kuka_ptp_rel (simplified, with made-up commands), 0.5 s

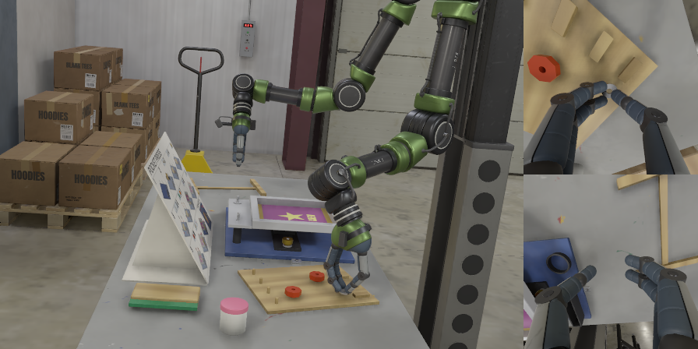R joints 8 16 79 40 -99 87, 560 -220 142, 0 -1 -100, 0 -100 1, 40, tips 0 -29 145, 12 28 147, -12 28 146. L joints 36 0 81 -39 -91 -75, 329 486 36, 0 0 -100, -74 67 0, 5, tips 0 9 146, 12 -14 147, -12 -11 147. Torso joints 835. Base. Camera 627 1722 587, -7 -97 -24, -100 5 8

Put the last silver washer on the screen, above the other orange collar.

R: GRIP(40.4)
L: PTP_REL {A1 -16.38, A2 1.00, A3 3.71, A4 0.46, A5 -5.86, A6 -0.80}
L: GRIP(0.0)
